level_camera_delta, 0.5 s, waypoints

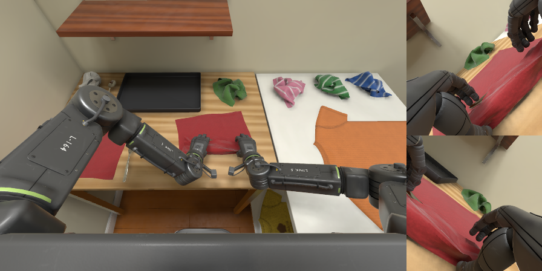R 143 630 347, -9 90 42, 0 -42 91, 41, tips 13 13 104, 18 67 106, 3 66 105, -11 66 102, -23 68 92. L 8 630 343, 14 92 37, -20 40 -90, 40, tips 13 -13 105, 17 -65 105, 4 -67 105, -11 -65 102, -23 -67 92. Base. Head 0 57. Camera 1503, 0 84 54, 100 0 0

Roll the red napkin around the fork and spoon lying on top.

R500503508500500500488t500507500i500493499m500495499r500493500l500494500 L498503506500500500489t500493499i500506500m500506500r500506500l500506500 B500500500
